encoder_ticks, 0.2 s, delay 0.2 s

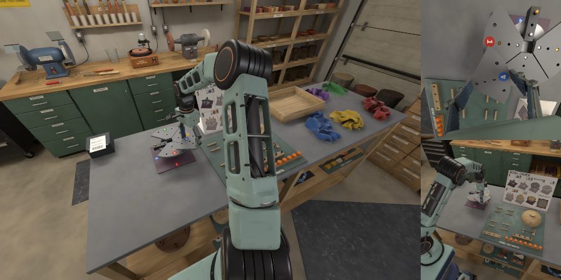R joints 26 44 29 86 -24 57 -102, 587 -74 143, 0 -1 -100, 93 36 -1, 98. Torso joints 455. Base. Camera -5 99 716, 66 -31 -68, -43 -90 0
2349,2545,2377,3024,1773,2695,888,98,455,0,0,2048

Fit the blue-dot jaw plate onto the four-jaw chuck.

2264,2647,2472,2876,1679,2782,546,87,455,0,0,2048
